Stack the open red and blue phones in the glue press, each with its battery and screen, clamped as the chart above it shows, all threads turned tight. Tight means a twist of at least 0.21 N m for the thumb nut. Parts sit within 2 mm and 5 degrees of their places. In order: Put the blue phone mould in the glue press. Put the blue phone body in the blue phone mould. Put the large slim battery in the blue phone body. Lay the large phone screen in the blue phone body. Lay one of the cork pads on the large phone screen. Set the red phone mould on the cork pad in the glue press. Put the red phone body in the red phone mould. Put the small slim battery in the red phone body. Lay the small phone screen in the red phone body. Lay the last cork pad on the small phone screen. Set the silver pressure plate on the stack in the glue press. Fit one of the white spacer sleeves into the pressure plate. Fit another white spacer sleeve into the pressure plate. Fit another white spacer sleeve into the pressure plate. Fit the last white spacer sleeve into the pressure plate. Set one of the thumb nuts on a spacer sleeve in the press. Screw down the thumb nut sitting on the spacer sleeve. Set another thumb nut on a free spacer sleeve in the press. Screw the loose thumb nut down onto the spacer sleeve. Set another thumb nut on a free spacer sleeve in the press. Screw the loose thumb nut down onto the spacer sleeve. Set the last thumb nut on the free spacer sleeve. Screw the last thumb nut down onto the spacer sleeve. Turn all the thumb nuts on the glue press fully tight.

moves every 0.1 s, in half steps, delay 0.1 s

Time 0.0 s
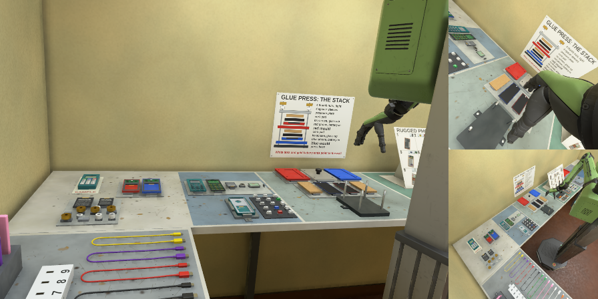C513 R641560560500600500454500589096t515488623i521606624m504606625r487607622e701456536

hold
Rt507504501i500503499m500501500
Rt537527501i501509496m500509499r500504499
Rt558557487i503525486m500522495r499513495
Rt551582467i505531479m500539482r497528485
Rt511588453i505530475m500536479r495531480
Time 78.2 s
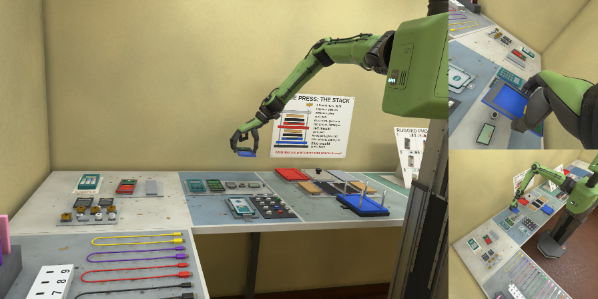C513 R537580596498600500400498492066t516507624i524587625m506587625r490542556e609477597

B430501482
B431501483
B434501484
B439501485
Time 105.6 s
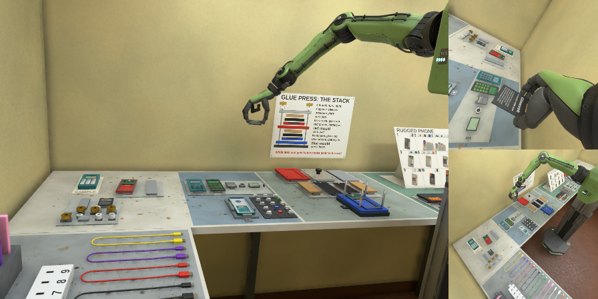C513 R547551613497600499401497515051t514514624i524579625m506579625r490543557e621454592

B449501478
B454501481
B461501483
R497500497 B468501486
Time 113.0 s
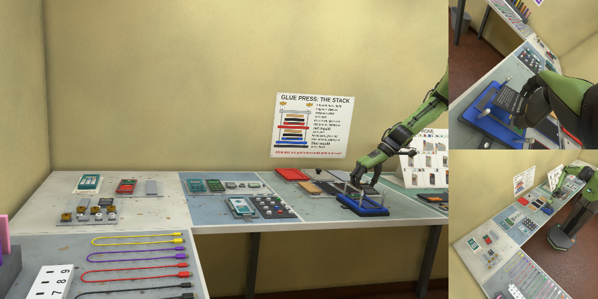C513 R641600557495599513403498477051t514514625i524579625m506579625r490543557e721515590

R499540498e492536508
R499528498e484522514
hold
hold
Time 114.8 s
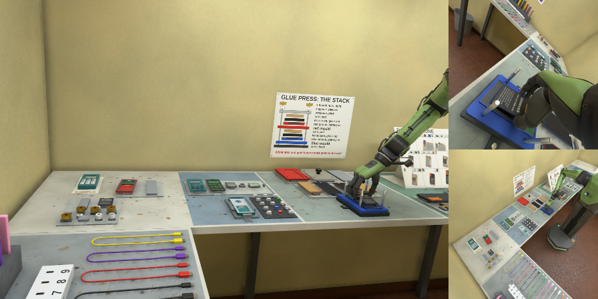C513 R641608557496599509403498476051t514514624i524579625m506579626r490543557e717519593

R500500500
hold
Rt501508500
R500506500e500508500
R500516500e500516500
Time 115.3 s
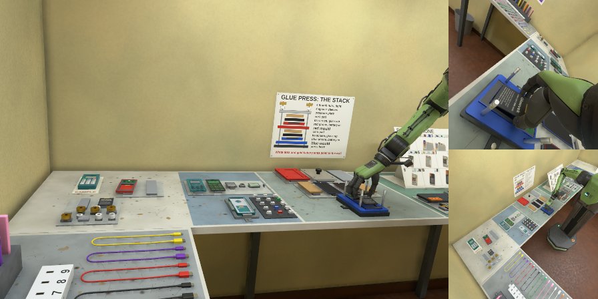C513 R641608557496599509403498476051t514514624i524579625m506579626r490543557e717519593

R500518500e500520500
R499510498e498512501
hold
hold
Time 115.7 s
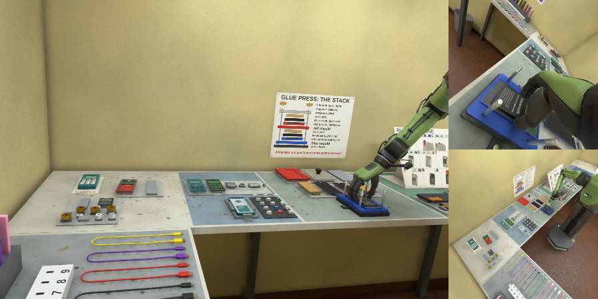C513 R640610556495599509403497476051t513512625i523577625m506578625r490543557e717522593

Rt504510499i501499500m500498499
hold
hold
R503506503504500498500
R503506501504500500500
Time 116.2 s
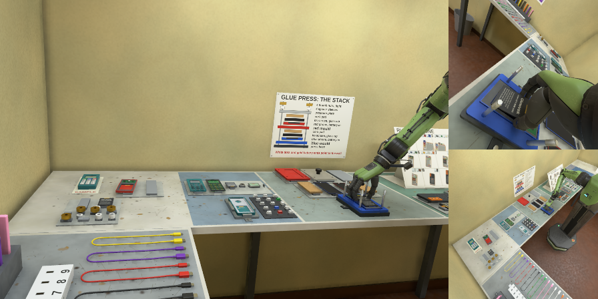C513 R640610556495599510403498476051t513511624i523577624m506578625r490543557e717522593

hold
Rt503508500i500499501m500499500
Rt501503500i500499500
Rt500499500i500501500m500501500
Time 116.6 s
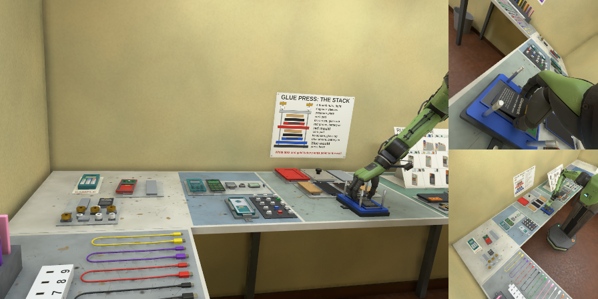C513 R640610556494599511403497476052t513511624i523576624m506577625r490543557e718523592

R504506505t500498500i500503500m500503500
Rt500498500i501504500
hold
Ri501504501m500501500
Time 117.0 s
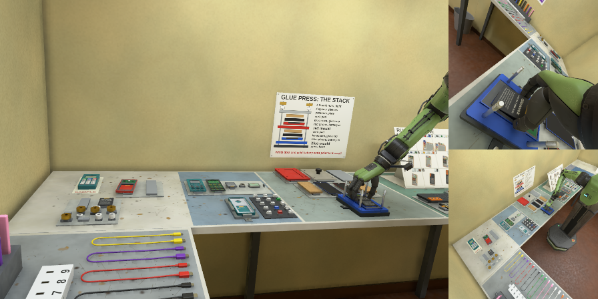C513 R640610556494599511403497476055t512509624i522577623m506580625r490543557e718523592

Rt501498500i501505501
hold
Ri501506501
Rt501498500i501507501
R504504505
R504494505i502508502e502490499
R504482505t501498500i502509502e502476499
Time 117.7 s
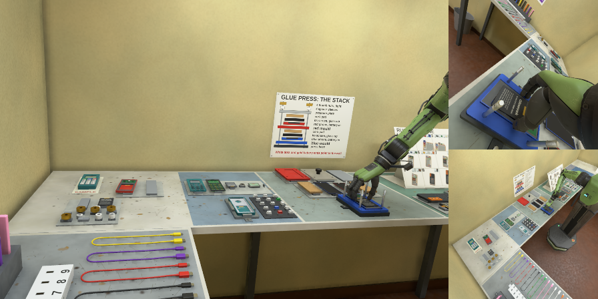C513 R640610556495599511403497476059t513508624i523582625m506581625r490543557e718523592

R503472503t501500500i500502500m500502500r500500501e500468500
R503474501t501502500i499498500r500498505e498474501
R502486499t501503500r500499505
Rt501503500i500499500r500499506
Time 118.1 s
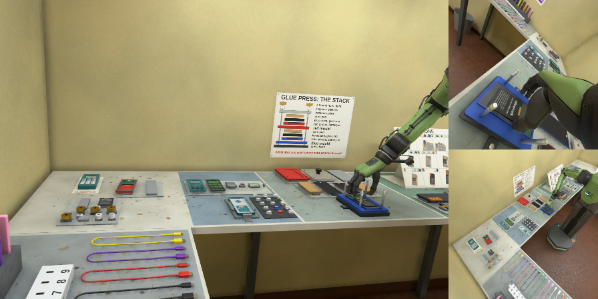C513 R641605557495599511403498476059t514509624i523583625m507582625r490541561e719517592

Rr500499505
hold
hold
Rt501501500i500501500
Rt519505501i501512499m500506501r500500502
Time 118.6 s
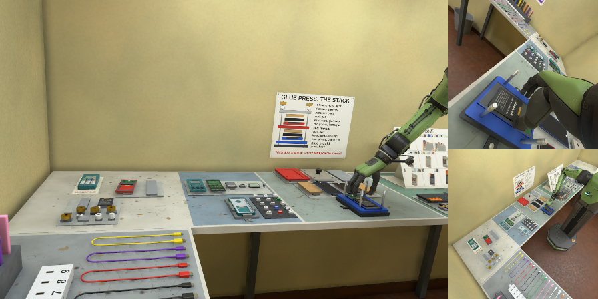C513 R640605557495599511403498476058t515510624i523583625m507582625r490540566e719518592

Rt544531493i502533493m500524502r499500519
Rt553555477i503549481m499546495r496529549
Rt535571460i502541479m498558480r493581545
Rt498568455i501526481m498545477r493601513
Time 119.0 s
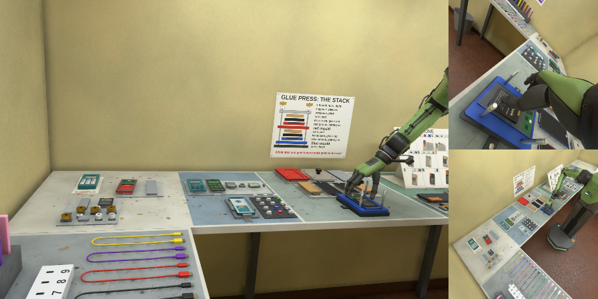C513 R640605557495599511403498476055t572560605i526630610m506628621r487567615e719518592

Rt486543470i500512488r496574486
Rt488520485i500506494m499508492
Rt489509496i496491509m499492507r500503497
Rt485494506i490459527m499454521r501472515
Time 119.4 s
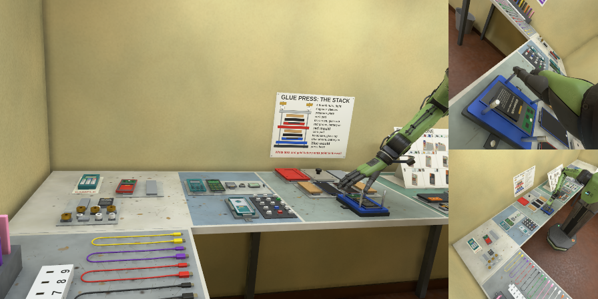C513 R641605557494599511403497475032t565598576i526640601m504650605r483640602e719518591

Rt482473513i490425528m500408505r504423510
Rt472458508i495421514m502407466r507409476
Rt469457497m503441449r506432451
Rt476470492m502481463
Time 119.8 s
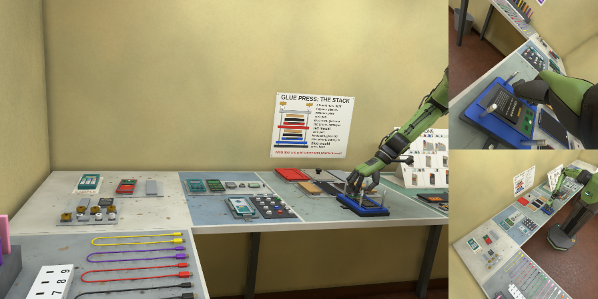C513 R640605557495599511403498476000t536561586i516556627m505547587r489545589e719518592

Rt488485495r501495482
Rt494494498i500496499r500499493
R496496500t497497499r500501495
R485480500495500498500i500497499
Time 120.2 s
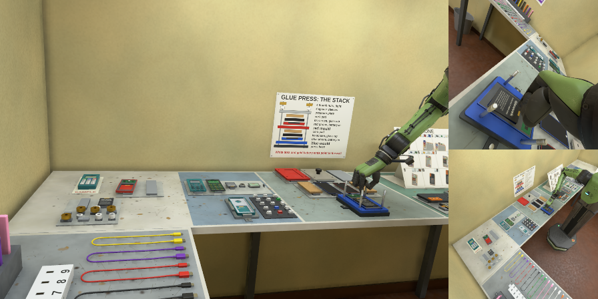C513 R640605557495599511403498476000t522545581i517549625m506543575r490540568e718518592

R474464496489502496500i500499500
R470460492487502495500
R471464489489502494500
R479470487491502495500
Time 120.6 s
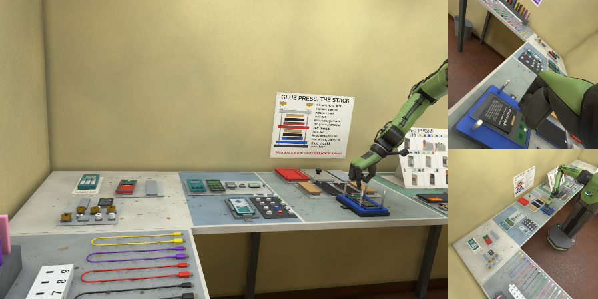C513 R635597555499600503403499477000t521544581i517548625m506543575r490540566e703506600

R486478489494502496500
hold
hold
hold
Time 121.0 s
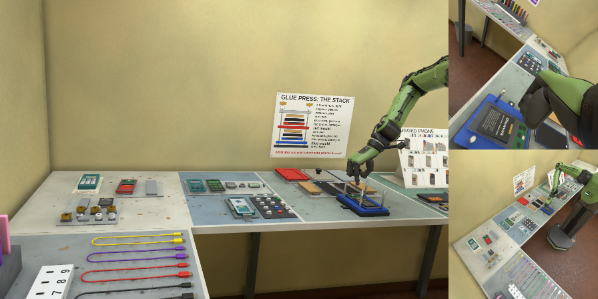C513 R633594554500600500402500478000t521544581i517548625m506543575r490540566e697501602

hold
R499506498e498504501
R499518498e498518501
R499536498e500534500
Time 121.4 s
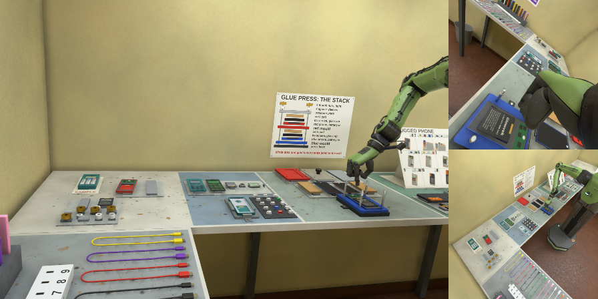C513 R633596554500600500402500478000t521544581i517548625m506543575r490540566e697503602

R500548500e506548499
R500554500e510554498
R497552499e508552499
R497544497e496542502
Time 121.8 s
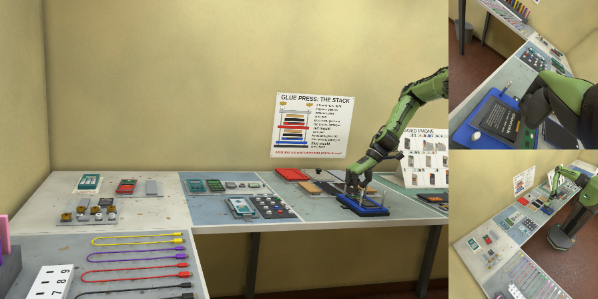C513 R633607554500600500402500478000t521544581i517548625m506543575r490540566e699514602

R497530497e486526504
hold
hold
hold
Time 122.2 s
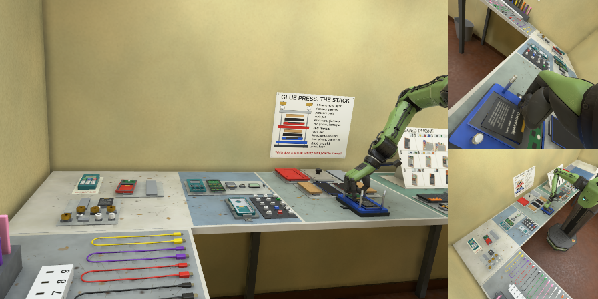C513 R632610553500600500402500478000t521544581i517547624m506543575r490540566e697517602

R503502501
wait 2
R503502501
R504502500
R504502500501500497500
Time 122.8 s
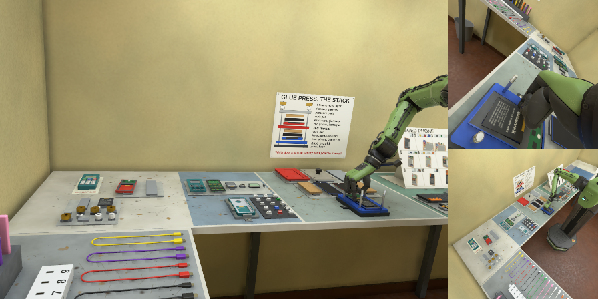C513 R633610553500600500402500478000t521544581i517547624m506543575r490540566e697517602

R505502502
R505504502i500501500
R505504502502500499500
hold
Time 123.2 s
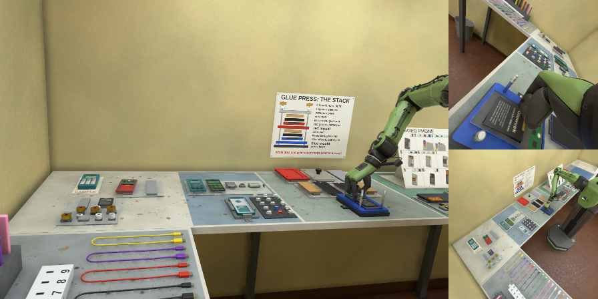C513 R633610553501600501402501478000t521544581i517548625m506543575r490540566e696517602

R505504502
Ri499504501
hold
R503502503
R503494503i500498500e502490499
R503484503e502482499
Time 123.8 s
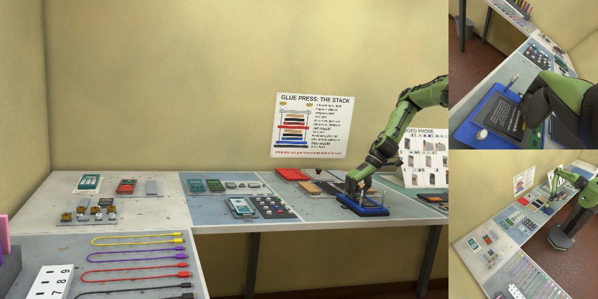C513 R634610553501600501402502478000t521544581i517551625m506543575r490540566e696516602

R501480502e502478499
hold
hold
hold
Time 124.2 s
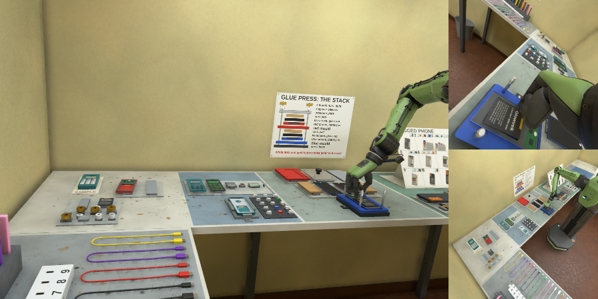C513 R634607554502600501402502478000t521544581i517548625m506543575r490540566e697513602

R500494500
R500482500e500482500
R502468499e500466500
R502460499e500460500
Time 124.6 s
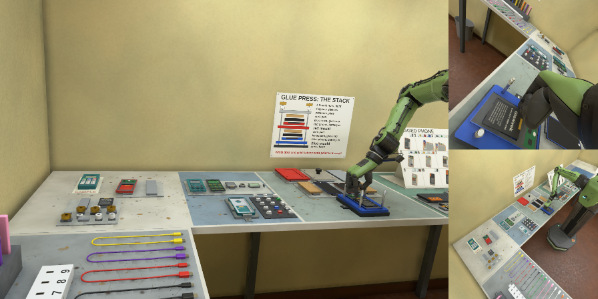C513 R634605554502600501402502478000t521544581i517548625m506543575r490540566e697510602

R500464500e502464499
R500478500e500478500
hold
hold
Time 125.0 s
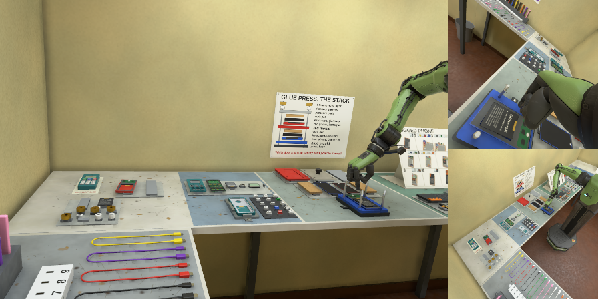C513 R634599554502600501403502478000t521544581i517548625m506543575r490540566e697505602

R501504502
R506512508
R511524515498500501500
R517532519
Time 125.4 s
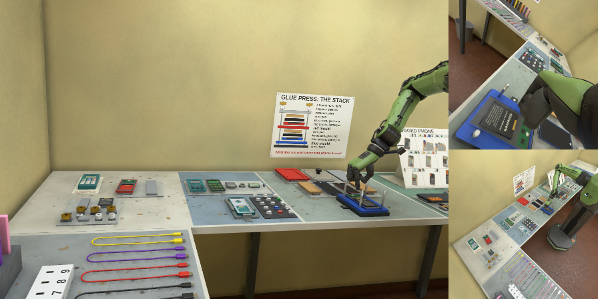C513 R635600555501600501403502478000t521544581i517548625m506543575r490540566e700507601

R520534520498500501500
R516528517
R512522512499500503500
R507512506
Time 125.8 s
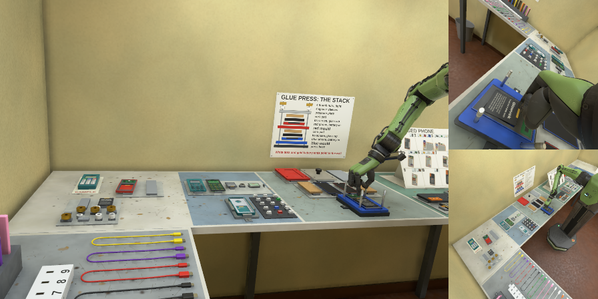C513 R638607559501600500402501478000t521544581i517548625m506543575r490540566e707511599

R503504503500500500500
hold
hold
hold
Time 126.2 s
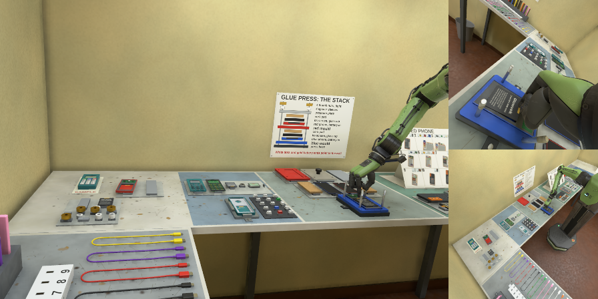C513 R639608559500600500403500478000t521544581i517548625m506543575r490540566e707512599

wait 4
R499498498
R499496498
R500494500
hold
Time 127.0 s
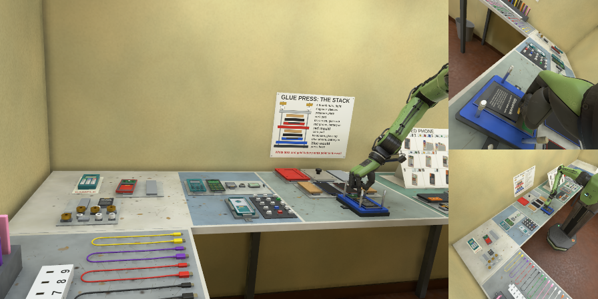C513 R639607559500600500403500478000t521544581i517548625m506543575r490540566e707511599

hold
hold
R489484490
R476468480
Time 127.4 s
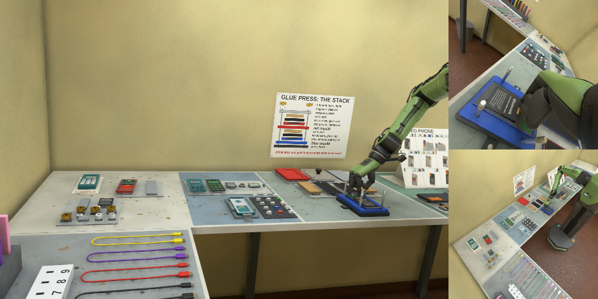C513 R639607559500600500402500478000t521544581i517548625m506543575r490540566e706510599

R472460475
R476464476
R482470480
R488476483
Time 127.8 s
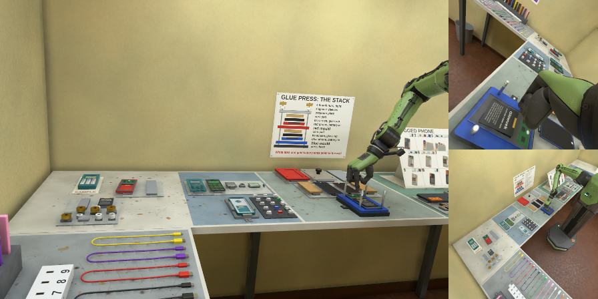C513 R634599554500600500403500478000t521544581i517548625m506543575r490540566e698505602

R493486490
hold
hold
hold
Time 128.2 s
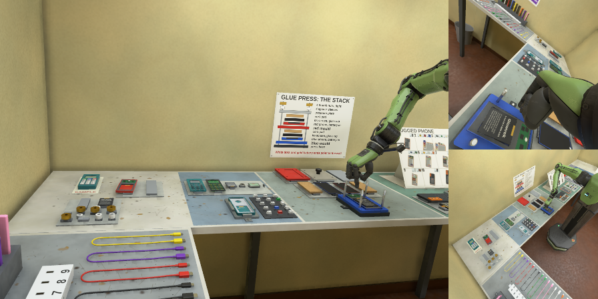C513 R632597553500600500402500478000t521544581i517548625m506543575r490540566e696504602

R500506500e500506500
R500518500e500518500
R500534500e502534499
R500546500e508548499
R499550498e508552499
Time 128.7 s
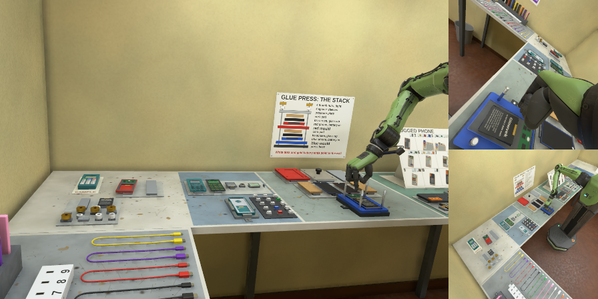C513 R633602553500600500402500478000t521544581i517548625m506543575r490540566e697510602

R499544498e498544501
R499532498e490530502
Re494512501
hold
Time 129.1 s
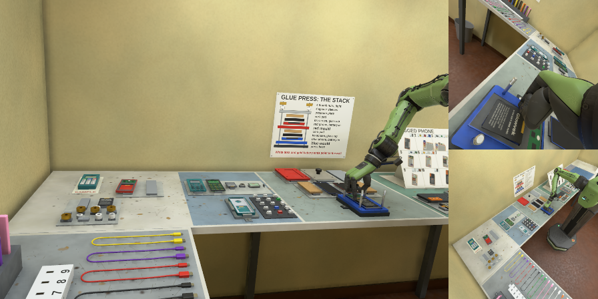C513 R632610553500600500402500478000t521544581i517548625m506543575r490540566e696517602

R500498500
hold
hold
R500502500
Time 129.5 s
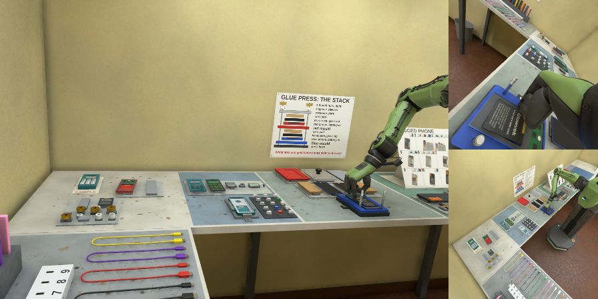C513 R632610553500600500403500478000t521544581i517548625m506543575r490540566e696517602

R503502501502500499500
R504500500
R504500498502500499500
R504500500502500499500
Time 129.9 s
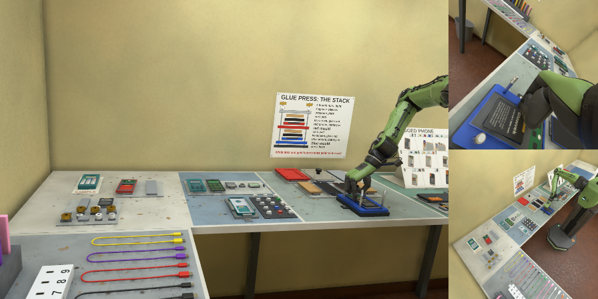C513 R633610553500600500403501478000t521544581i517548625m506543575r490540566e696517602

R504502500501500497500
hold
hold
hold
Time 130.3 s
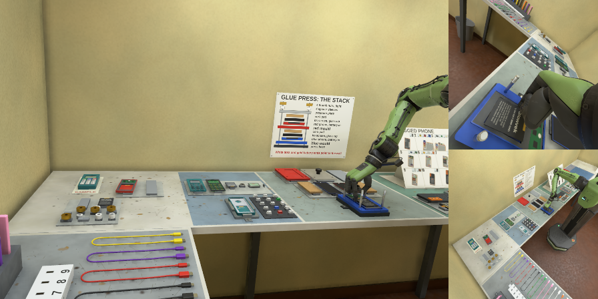C513 R633610553501600501403502478000t521544581i517548625m506543575r490540566e696517602

R500496500
R500488500e502490499
R500480500e504482498
R500480500e504484498
Re502492499
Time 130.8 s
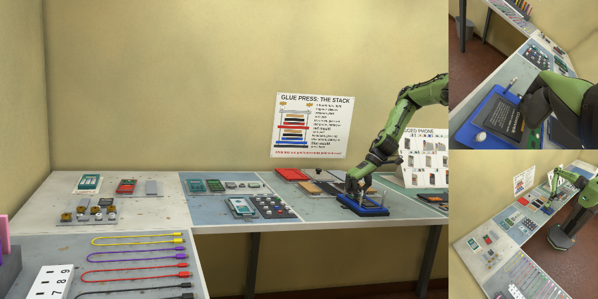C513 R633607553501600501403502478000t521544581i517548625m506543575r490540566e696513602

hold
R500502500
hold
hold
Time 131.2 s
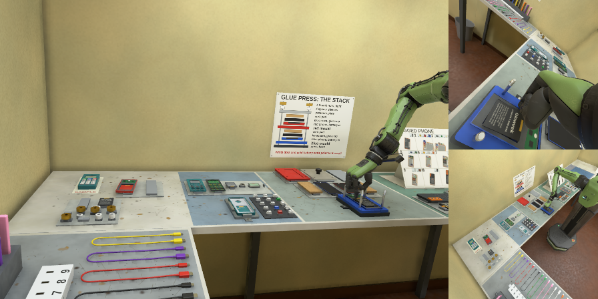C513 R634607553502600501403502478000t521544581i517548625m506543575r490540566e696513602

R499496498
R499484498e500488500
R500468500e504472498
R502458499e506460499
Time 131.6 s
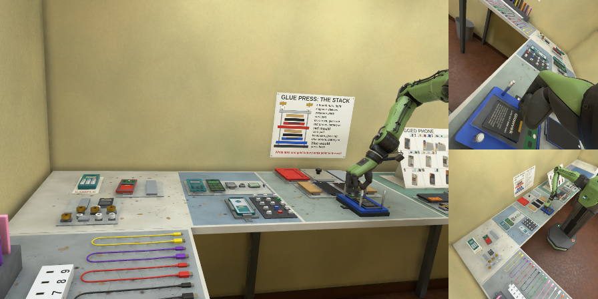C513 R633603553502600501403502478000t521544581i517548625m506543575r490540566e695510602

R502460499e504462498
R500474500e502474499
Re500490500
hold
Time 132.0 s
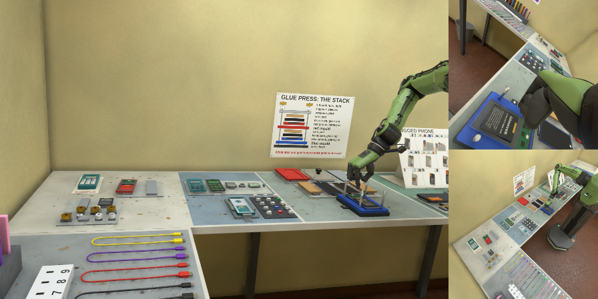C513 R634598553501600501403502478000t521544581i517548625m506543575r490540566e696504602

R500500500
hold
hold
R506512508
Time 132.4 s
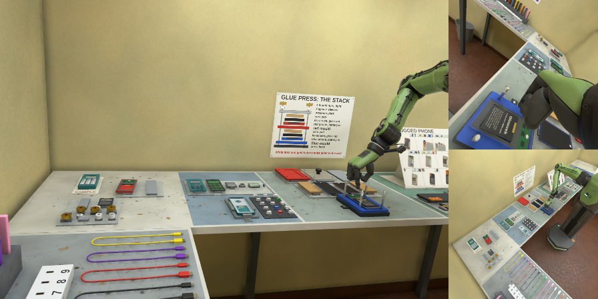C513 R634598553502600501403502478000t521544581i517548625m506543575r490540566e695504602

R512526517
R518534520499500503500
R520534520
R516528517
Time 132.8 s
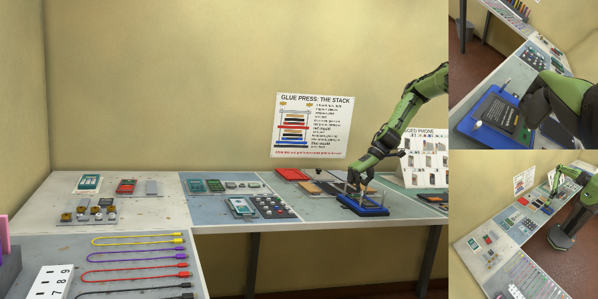C513 R637604557501600500403501478000t521544581i517548625m506543575r490540566e704509600

R512520512498500501500
R507512506
hold
hold
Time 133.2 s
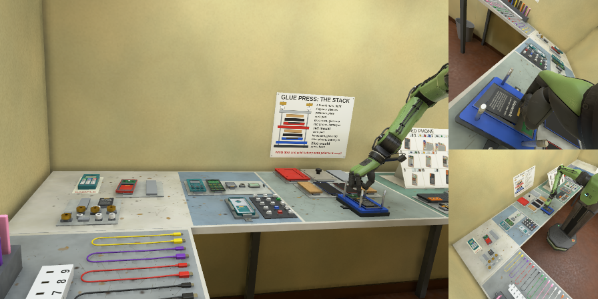C513 R639607558500600500403500478000t521544581i517548625m506543575r490540566e707511599

hold
hold
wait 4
R488484492
R477470484
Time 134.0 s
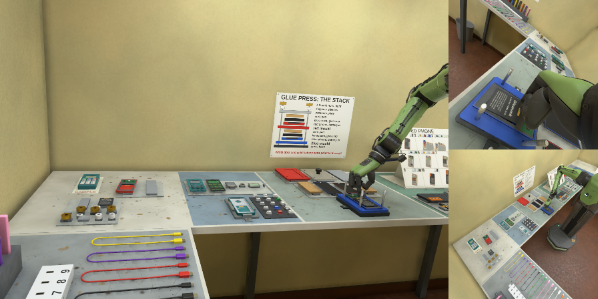C513 R638606558500600500402500478000t521544581i517548625m506543575r490540566e705511600

R474464481
R478468481
R484472483
R490478487
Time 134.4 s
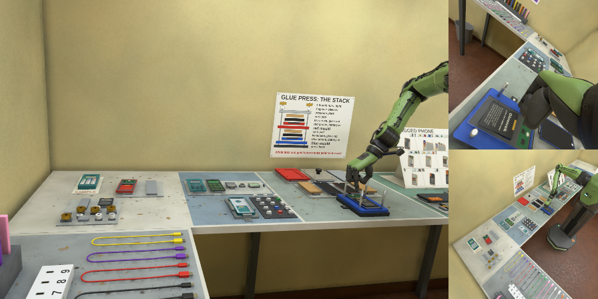C513 R633599554500600500402500478000t521544581i517548625m506543575r490540566e697506602

R494488492
R498496496
hold
hold
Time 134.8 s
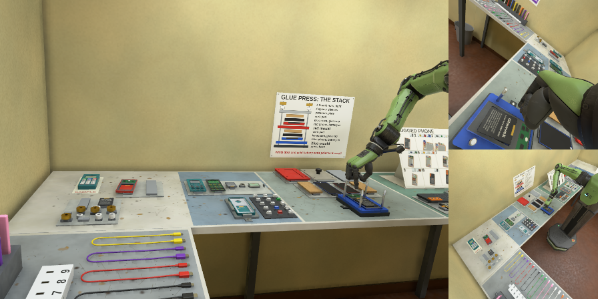C513 R632598553500600500403500478000t521544581i517548625m506543575r490540566e696505602

R500500500
R500510500e502510499
R500526500e502528499
R500542500e504542498
R500548500e504548498
